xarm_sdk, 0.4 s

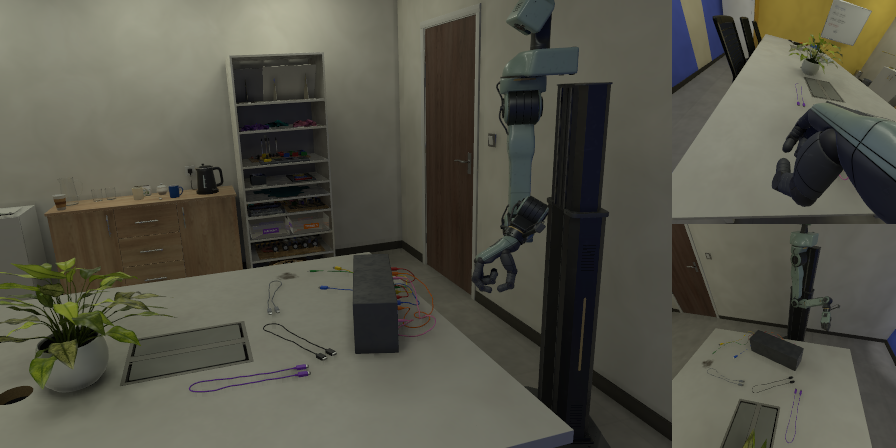R 263 446 998, 0 36 -93, 100 -2 0, 3, tips 22 40 129, 24 73 131, 8 52 89, -13 48 79. Base. Camera 600 1787 1574, 7 -96 -26, -100 -6 -5
arm.set_servo_cartesian([263.4, 445.6, 998.5, -179.9, -21.2, 89.1])
arm.set_gripper_position(24)
arm.move_thumb(21.7, 39.9, 128.8)
arm.move_index(23.8, 72.7, 131.0)
arm.move_middle(8.3, 51.9, 89.0)
arm.move_ring(-13.3, 48.1, 79.3)
base.move(0.0, 0.0, 0.0)

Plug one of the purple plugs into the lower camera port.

arm.set_servo_cartesian([263.9, 445.5, 998.4, -179.8, -21.2, 89.0])
arm.set_gripper_position(28)
arm.move_thumb(21.8, 40.0, 128.8)
arm.move_index(23.7, 72.5, 130.8)
arm.move_middle(7.4, 52.3, 88.6)
arm.move_ring(-13.3, 48.1, 79.4)
base.move(94.0, 3.5, 4.3)
